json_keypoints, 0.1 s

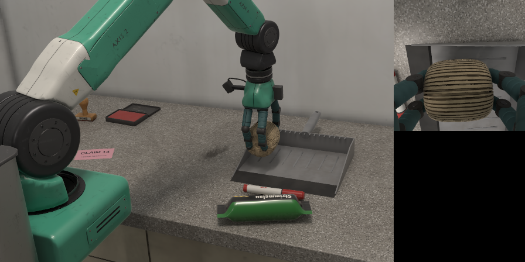R 616 -180 81, 7 0 -100, 100 1 7, 62, tips 19 -40 146, 18 38 147, -18 38 146, -18 -40 147. Camera -531 -587 637, 82 41 -40, 42 -90 -7
{"arm": {"points": [607.9, -179.4, 200.5, 575.3, -179.9, 78.0, 657.2, -179.4, 83.7], "thumb": [18.6, -40.2, 146.4], "index": [18.4, 37.8, 146.6], "middle": [-18.4, 38.4, 146.5], "ring": [-18.4, -39.8, 146.6]}}

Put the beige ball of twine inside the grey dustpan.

{"arm": {"points": [607.9, -179.0, 179.4, 582.9, -179.3, 57.4, 649.9, -179.4, 62.1], "thumb": [18.5, -25.4, 144.4], "index": [18.4, 14.5, 141.5], "middle": [-18.4, 15.1, 141.5], "ring": [-18.4, -14.3, 141.7]}}
